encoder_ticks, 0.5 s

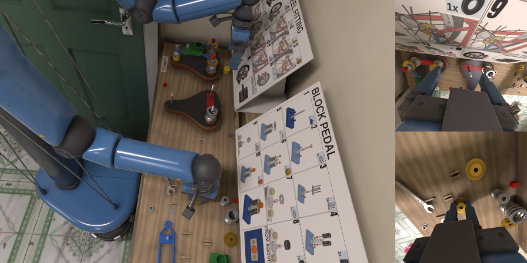R joints 9 12 80 2 -93 -89, 508 -275 45, 0 3 -100, 99 -17 -1, 22. L joints -3 30 84 5 -114 4, 601 169 220, 1 -7 -100, -3 -100 7, 94. Torso joints 815. Base. Camera 432 -544 865, 7 52 -85, 99 3 11
2149,2187,2960,2070,994,1036,22,2010,2393,3008,2100,751,2088,94,815,0,0,2048

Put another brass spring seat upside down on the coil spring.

2222,2203,2975,2489,843,1047,14,2076,2307,2994,2565,791,2106,56,815,0,0,2048
